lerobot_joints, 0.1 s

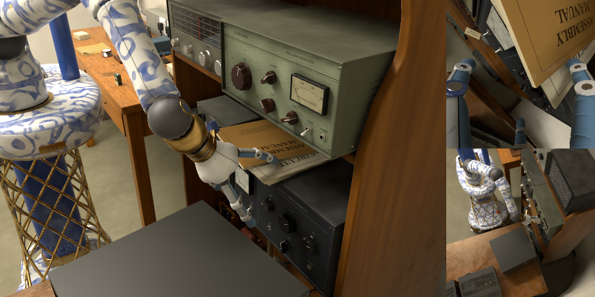R joints -35 59 -19 80 -107 -50 124, 569 364 118, 2 59 -80, 87 38 30, 142, tips 0 -82 147, 71 42 146, -71 41 147. Torso joints 587. Camera 1143 2 608, -76 41 -50, 49 87 -3
{"j1.pos": -34.7, "j2.pos": 59.3, "j3.pos": -18.6, "j4.pos": 80.2, "j5.pos": -106.7, "j6.pos": -49.9, "j7.pos": 123.6, "grip.pos": 100, "thumb_x.pos": 0.0, "thumb_y.pos": -81.9, "thumb_z.pos": 146.7, "index_x.pos": 71.4, "index_y.pos": 42.0, "index_z.pos": 146.4, "middle_x.pos": -70.8, "middle_y.pos": 40.9, "middle_z.pos": 146.7, "t1.pos": 586.7}

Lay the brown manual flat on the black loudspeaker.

{"j1.pos": -34.4, "j2.pos": 57.0, "j3.pos": -18.2, "j4.pos": 85.3, "j5.pos": -105.7, "j6.pos": -49.1, "j7.pos": 120.2, "grip.pos": 100, "thumb_x.pos": 0.0, "thumb_y.pos": -81.8, "thumb_z.pos": 146.7, "index_x.pos": 70.7, "index_y.pos": 40.8, "index_z.pos": 146.8, "middle_x.pos": -70.7, "middle_y.pos": 40.8, "middle_z.pos": 146.8, "t1.pos": 586.7}
